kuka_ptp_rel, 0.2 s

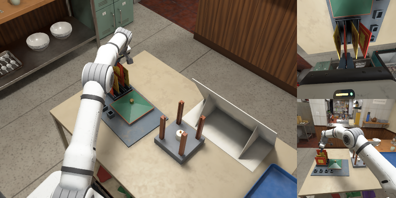R joints -27 59 52 18 57 -59, 721 404 190, 8 33 -94, -98 22 0, 2. Torso joints 557. Base. Camera -85 -384 1207, 53 38 -76, 59 -81 1

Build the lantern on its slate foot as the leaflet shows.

PTP_REL {A1 1.38, A2 -3.65, A3 5.52, A4 0.69, A5 -1.36, A6 -2.19}
GRIP(0.3)
